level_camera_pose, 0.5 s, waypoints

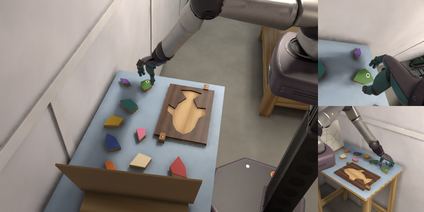R -43 857 1034, 0 100 0, -58 0 82, 66, tips 15 7 124, 24 87 126, 6 88 125, -10 40 66, -21 39 60. Base. Camera 909, 1 71 71, 100 -1 0
R489714509500600500442500582066t500500500i500500500m500500500r500500500l500500500 B500500500

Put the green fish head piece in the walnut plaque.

R489719509500600500441500581060t500506500i500498500m500497500r500500499l500500499
